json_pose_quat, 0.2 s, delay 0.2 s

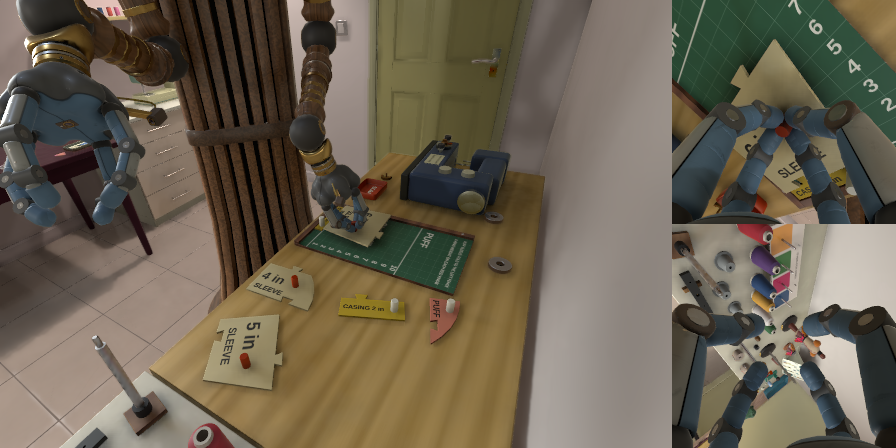R 642 -188 375, 74 7 -67, 67 -18 72, 60, tips 0 -40 179, 39 0 179, 0 39 179, -39 0 179. L 315 248 54, 3 36 -93, 66 -71 -25, 10, tips 0 15 178, 14 0 178, 0 -15 178, -16 -1 179. Base. Camera 1058 36 557, -82 18 -55, 24 97 -5
{"right": {"position": [0.642, -0.188, 0.375], "rotation": [0.236, 0.694, 0.594, 0.331], "gripper": 0.060, "thumb": [0.000, -0.040, 0.179], "index": [0.039, 0.000, 0.179], "middle": [0.000, 0.039, 0.179], "ring": [-0.039, 0.000, 0.179]}, "left": {"position": [0.315, 0.248, 0.054], "rotation": [0.168, -0.920, -0.345, -0.080], "gripper": 0.010, "thumb": [0.000, 0.015, 0.178], "index": [0.014, 0.000, 0.178], "middle": [0.000, -0.015, 0.178], "ring": [-0.016, -0.001, 0.179]}, "base": [0.000, 0.000, 0.000]}

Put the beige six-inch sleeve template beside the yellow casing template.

{"right": {"rotation": [0.236, 0.694, 0.594, 0.332], "index": [0.040, 0.000, 0.178], "middle": [0.000, 0.040, 0.178], "ring": [-0.040, 0.000, 0.178]}, "left": {"position": [0.312, 0.246, 0.052], "rotation": [0.164, -0.924, -0.338, -0.074], "gripper": 0.000, "thumb": [-0.001, -0.008, 0.163], "index": [-0.016, 0.000, 0.157], "middle": [0.000, 0.017, 0.156], "ring": [0.018, 0.000, 0.154]}}
